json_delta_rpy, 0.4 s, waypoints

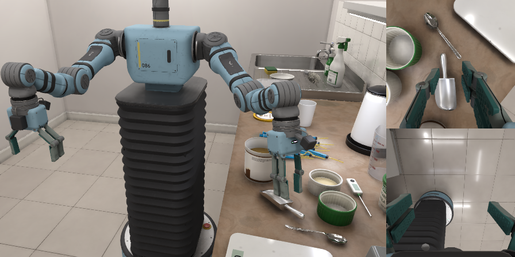R 553 -211 106, 0 0 -100, 0 -100 0, 120. L 537 476 87, 22 16 -96, 59 -81 0, 40. Camera 1223 372 536, -89 -18 -41, -20 98 0

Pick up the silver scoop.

{"right": {"position": {"x": 0.1, "y": -0.3, "z": -0.1}}, "left": {"position": {"x": -7.6, "y": 15.1, "z": 6.6}, "rotation": {"roll": 0.5, "pitch": 0.1, "yaw": 1.5}}}
